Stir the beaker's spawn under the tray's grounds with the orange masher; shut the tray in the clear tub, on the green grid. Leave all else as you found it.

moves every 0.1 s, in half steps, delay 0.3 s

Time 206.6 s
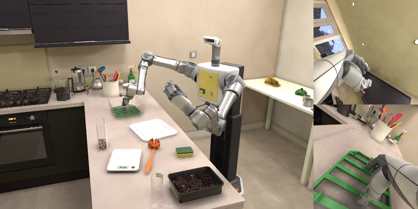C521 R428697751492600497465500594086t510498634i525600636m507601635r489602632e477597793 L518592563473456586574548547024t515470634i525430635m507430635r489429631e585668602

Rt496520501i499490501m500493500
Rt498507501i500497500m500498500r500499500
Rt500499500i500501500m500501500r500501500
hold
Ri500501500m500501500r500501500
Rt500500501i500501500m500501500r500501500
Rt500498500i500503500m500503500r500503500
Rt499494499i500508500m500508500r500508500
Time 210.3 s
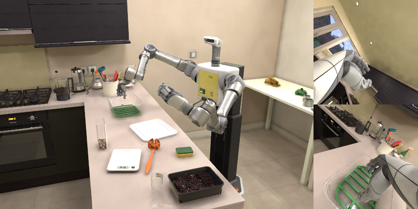C521 R424661732493600493441502581068t512509634i524594635m506593635r489594631e481581791 L507594558456469585575539553024t515470634i525430635m507430635r489429631e586662598

R488482416496460501500t501508500i500489500m500489500r500489500 L461512493488480476500
R489484420494460501500t501508501i500490500m500495500r500495500 L462514497488480476500
R494486423494460501500t500503500i500496500m500496500r500495500e493508463 L465516500488480476500
R495486425496462501500t500502500i500497500r500496500e495506462 L466518504488482474500
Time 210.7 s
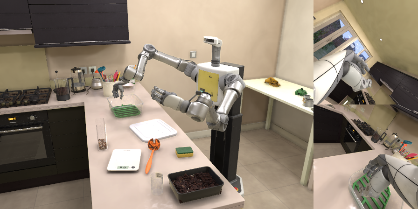C521 R420657714495599490421503562041t514522634i525581635m506578635r489581632e480581782 L497597555442485580574531560024t515470634i525430635m507430635r489429631e587658595

R497488427496462501500i500499500m500499500e495506462 L466520506488482474500
R499490428496462501500t501509498i500495499m500498499 L468522505488480476500
R500492430494460501500t500501500i500499500m500499500 L469524507488480476500
R500492432494460501500t500504500i500498500m500498500 L469526509488482474500
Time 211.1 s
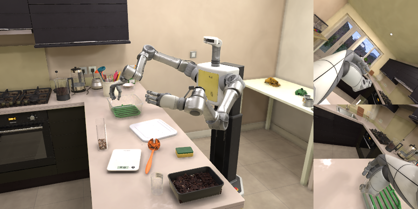C521 R418654697499599487407504538027t515529634i525572635m506571635r489572632e479582775 L489602554431503572570524567024t515470634i525430635m507430635r489429631e587656594

R503494436496460501500t500510497i499494498m500496499 L472526513488482474500
R505494435496462501500t500499500i500500501m500500501 L473528515488482476500
R508498437496462501500t499495501i500503501m500502501e496518466 L475530516488482476500
R508498438494462499500e496518466 L477530518488482476500
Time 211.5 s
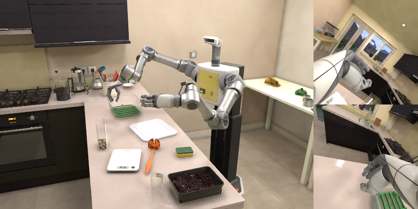C521 R418653682502599485401504511021t516532634i525570635m506570635r489571632e478583769 L482608554424521561565518574024t515470634i525430635m507430635r489429631e587656594

R511500442494460499500e497518468 L478532522486482475500
R512502446494460501500 L479534523486482475500
R514504447496462501500 L482536527488482476500
R517506449496462501500 L484538528488482476500
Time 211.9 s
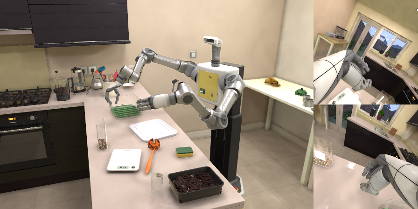C521 R419652669506599484401504484022t515532634i524570635m506570636r489571632e477586763 L476616556422539549557513581024t515470634i525430635m507430635r489429631e585656595

R519506450496462501500 L484540528488482476500
R520506452496462501500 L485540530488482476500
R521508452496462499500 L485542532488482474500
R524510453496460499500e501530459 L487544534488482474500
